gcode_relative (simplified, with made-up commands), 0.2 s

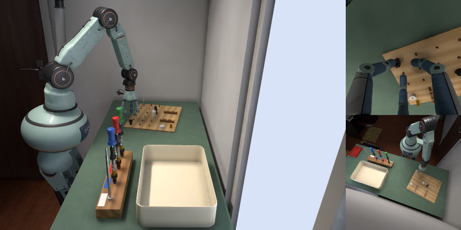R 311 250 82, 0 -1 -100, 86 50 0, 40, tips 0 -28 146, 24 14 147, -25 14 147. Base. Camera 526 -1320 776, 3 91 -41, 100 -2 3

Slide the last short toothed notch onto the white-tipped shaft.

G91 G1 X0.0 Y0.0 Z0.0 A0.0 B0.0 C0.0 S40.4
M100 (base) 0.9 -20.2 0.0
